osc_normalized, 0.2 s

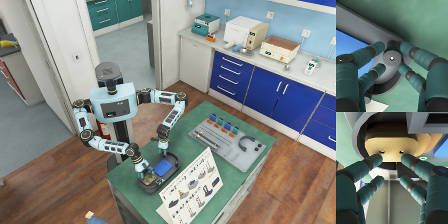R 625 122 79, 50 31 -81, -53 85 0, 24, tips 19 -20 131, 19 20 131, -19 20 131, -19 -20 131. L 454 266 81, 0 0 -100, -86 51 0, 19, tips 18 18 131, 19 -17 131, -19 -18 131, -19 17 131. Base. Camera 1374 34 1314, -71 20 -67, 28 96 -1

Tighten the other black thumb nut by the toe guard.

[0.000, 0.000, 0.000, 0.000, 0.000, 0.000, 0.50, 0.000, 0.000, 0.000, 0.000, 0.000, 0.000, 0.000, 0.000, 0.000, 0.000, 0.000, 0.000, 0.000, 0.000, 0.000, -0.001, 0.000, 0.089, 0.69, 0.000, -0.013, -0.002, 0.000, 0.010, -0.005, 0.000, 0.013, -0.002, 0.000, -0.007, -0.002, 0.000, 0.000, 0.000]
